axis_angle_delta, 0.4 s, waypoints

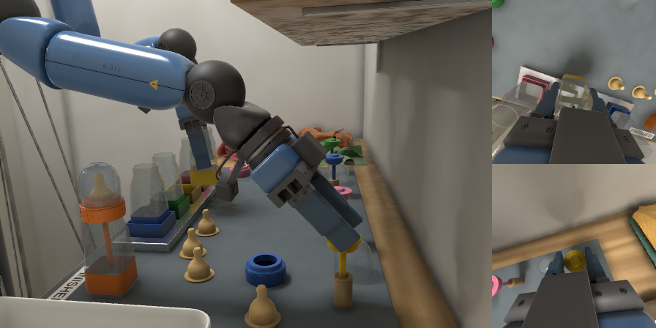R 728 -300 112, 69 -9 -72, -14 -99 0, 42. L 465 33 117, 17 3 -98, 16 -99 0, 56. Base. Camera 700 -764 306, -18 95 -24, 98 17 -5

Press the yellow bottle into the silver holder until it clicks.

right position: 0.0 0.0 0.0; gripper: 4.0
left position: -5.5 0.9 -0.2; rotation: -0.01 0.02 -1.00 9.3; gripper: 5.1
base: 0.0 0.0 0.0
